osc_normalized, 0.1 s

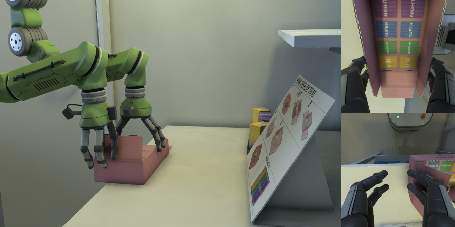R 474 -150 84, 6 2 -100, 0 100 2, 41, tips 18 -29 147, 18 28 147, -18 29 147, -18 -30 147. L 501 58 60, 0 0 -100, -100 2 0, 126, tips 18 75 146, 18 -73 146, -18 -73 146, -18 75 145. Base. Camera 868 -1043 405, -23 95 -21, 97 23 -2

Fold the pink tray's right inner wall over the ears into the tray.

[-0.008, 0.078, -0.007, 0.072, -0.022, 0.006, 0.30, 0.000, 0.000, 0.000, 0.000, 0.000, 0.000, 0.000, 0.000, 0.000, 0.000, 0.000, 0.000, 0.000, 0.000, 0.000, 0.000, 0.000, 0.000, -0.86, 0.000, 0.000, 0.000, 0.000, 0.000, 0.000, 0.000, 0.000, 0.000, 0.000, 0.000, 0.000, 0.000, 0.000, 0.000]
